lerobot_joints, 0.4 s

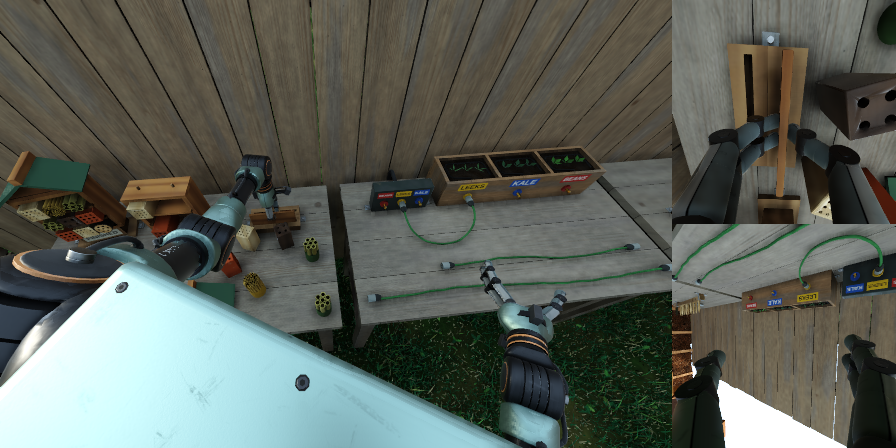R joints -30 4 128 -13 -25 -77, 479 -265 297, 96 -8 -28, 6 100 -7, 126, tips 0 -75 146, 12 74 147, -12 74 147. L joints 31 24 46 20 -79 13, 539 464 83, 1 0 -100, -87 -50 -1, 3, tips 0 10 145, 12 -10 146, -12 -10 146. Torso joints 931. Base. Camera 119 30 841, 52 22 -83, 40 -92 0
{"right_j1.pos": -30.1, "right_j2.pos": 3.8, "right_j3.pos": 127.9, "right_j4.pos": -12.9, "right_j5.pos": -24.7, "right_j6.pos": -77.4, "right_grip.pos": 100, "right_thumb_x.pos": 0.0, "right_thumb_y.pos": -74.9, "right_thumb_z.pos": 145.6, "right_index_x.pos": 11.5, "right_index_y.pos": 73.7, "right_index_z.pos": 146.7, "right_middle_x.pos": -11.5, "right_middle_y.pos": 73.7, "right_middle_z.pos": 146.7, "left_j1.pos": 30.7, "left_j2.pos": 23.6, "left_j3.pos": 46.0, "left_j4.pos": 20.4, "left_j5.pos": -79.2, "left_j6.pos": 13.3, "left_grip.pos": 2, "left_thumb_x.pos": 0.0, "left_thumb_y.pos": 9.7, "left_thumb_z.pos": 145.0, "left_index_x.pos": 11.5, "left_index_y.pos": -10.4, "left_index_z.pos": 146.1, "left_middle_x.pos": -11.5, "left_middle_y.pos": -10.4, "left_middle_z.pos": 146.4, "t1.pos": 931.2, "forward.pos": 0.0, "left.pos": 0.0, "turn_left.pos": 0.0}

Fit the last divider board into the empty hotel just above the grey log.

{"right_j1.pos": -30.1, "right_j2.pos": 3.8, "right_j3.pos": 128.0, "right_j4.pos": -13.0, "right_j5.pos": -24.7, "right_j6.pos": -77.3, "right_grip.pos": 100, "right_thumb_x.pos": 0.0, "right_thumb_y.pos": -74.9, "right_thumb_z.pos": 145.6, "right_index_x.pos": 11.5, "right_index_y.pos": 73.6, "right_index_z.pos": 146.8, "right_middle_x.pos": -11.5, "right_middle_y.pos": 73.6, "right_middle_z.pos": 146.8, "left_j1.pos": 27.2, "left_j2.pos": 25.8, "left_j3.pos": 58.3, "left_j4.pos": 21.3, "left_j5.pos": -86.7, "left_j6.pos": 15.1, "left_grip.pos": 0, "left_thumb_x.pos": 0.0, "left_thumb_y.pos": -12.4, "left_thumb_z.pos": 132.6, "left_index_x.pos": 11.5, "left_index_y.pos": 6.6, "left_index_z.pos": 138.1, "left_middle_x.pos": -11.5, "left_middle_y.pos": 7.1, "left_middle_z.pos": 137.8, "t1.pos": 931.2, "forward.pos": 0.0, "left.pos": 0.0, "turn_left.pos": 0.0}
